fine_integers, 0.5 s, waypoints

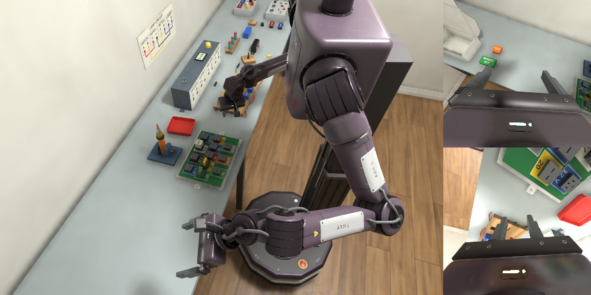R 321 -258 105, 10 -28 -95, 94 34 0, 42. L 397 455 322, 75 2 -66, 4 -100 1, 110. Base. Camera 269 721 1051, 6 -63 -77, -100 -6 -3
32111,-25803,10523,16589,23569,-2492,4169,39674,45521,32229,-28563,-541,-12854,11000,0,0,0

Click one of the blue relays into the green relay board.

25774,-42377,9929,23311,17767,-3658,4169,39654,45545,32220,-28557,-549,-12865,11000,-16,-8,-1
